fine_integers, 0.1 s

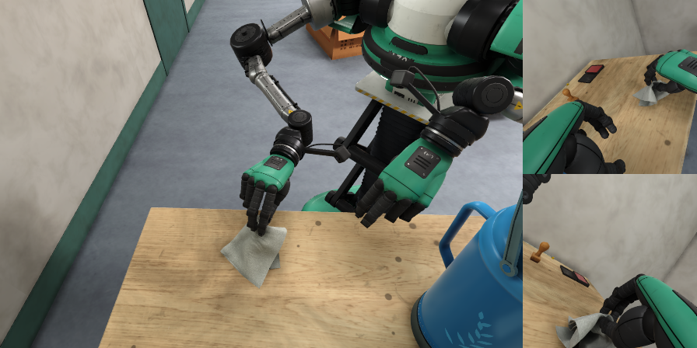R 612 61 968, 65 25 -72, 68 24 70, 0, tips 17 43 123, 23 57 125, 6 54 124, -10 43 56, -22 42 51. L 467 189 1022, 12 -19 -97, -99 -12 -10, 38, tips 15 -21 124, 24 -73 125, 6 -74 125, -10 -40 66, -21 -39 59. Camera 799 320 1464, -41 -53 -74, -75 65 -5
61179,6076,96758,14771,21120,8720,0,1692,4254,12256,2335,5654,12503,573,5391,12369,-1017,4308,5578,-2202,4168,5088,46709,18928,102209,22785,-20471,3357,3787,1463,-2056,12440,2358,-7330,12520,630,-7357,12501,-976,-4029,6591,-2125,-3866,5933

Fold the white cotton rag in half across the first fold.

64976,7500,100203,15230,21955,7731,34,1676,5241,11853,2200,4981,12299,556,4933,12151,-1027,4330,5544,-2168,4166,5092,46721,18958,102202,22779,-20466,3360,3806,1474,-2036,12441,2356,-7335,12517,627,-7361,12497,-978,-4029,6567,-2102,-3869,5935
